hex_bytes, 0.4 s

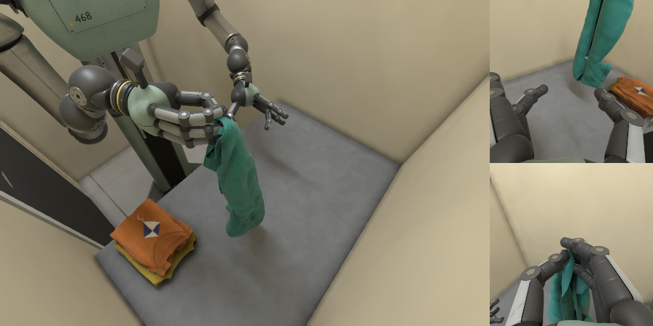R -47 264 260, 94 3 -34, -34 -1 -94, 0, tips 0 -11 144, 23 -7 143, 0 6 149, -23 -3 143. L 12 517 490, 17 33 -93, -98 0 -18, 74, tips 0 47 145, 23 -102 129, 0 -45 147, -23 -103 129. Base. Camera 785, -1 82 57, 100 2 0

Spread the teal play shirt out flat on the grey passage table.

7DB7FD86C8007F5802FFF8007E681380080D80D80081380D80081380D7EA7B58347FC7F87F46878008008008008008008008008008008008008037F8804
